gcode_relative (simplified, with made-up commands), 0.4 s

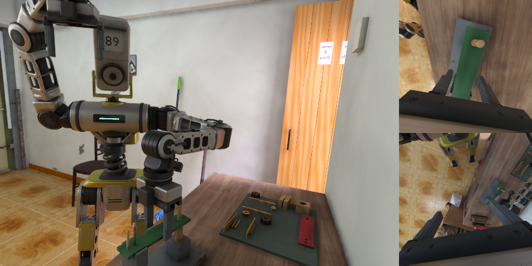R 341 -25 1410, 0 0 -100, 0 100 0, 110. L 507 202 992, 0 0 -100, 74 67 0, 57. Base. Camera 989 213 1311, -97 16 -17, 16 99 5

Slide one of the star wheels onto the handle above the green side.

T2 G91 G1 X-27.8 Y30.4 Z37.7 A-0.1 B-0.1 C-2.0 S63.3
